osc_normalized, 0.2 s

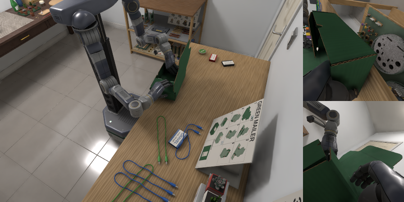R 525 -170 86, 45 68 -58, -9 68 73, 45, tips 14 16 124, 21 77 125, 4 77 125, -12 77 122, -28 79 109. L 497 71 27, 70 23 -68, -17 97 15, 4, tips 13 -46 123, 21 -66 124, 4 -65 124, -12 -63 121, -28 -65 109. Base. Camera 810 -815 848, -33 54 -77, 88 47 -5

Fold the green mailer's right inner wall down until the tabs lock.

[-0.013, 0.075, 0.000, -0.199, -0.024, -0.002, 0.07, 0.000, 0.000, 0.000, 0.000, 0.000, 0.000, 0.000, 0.000, 0.000, 0.000, 0.000, 0.000, 0.000, 0.000, 0.000, 0.000, 0.002, 0.000, 0.000, 0.000, 0.000, 1.00, 0.000, 0.000, 0.000, 0.000, 0.000, 0.000, 0.000, 0.000, 0.000, 0.000, 0.000, 0.000, 0.000, 0.000, 0.000, 0.000, 0.000, 0.000]
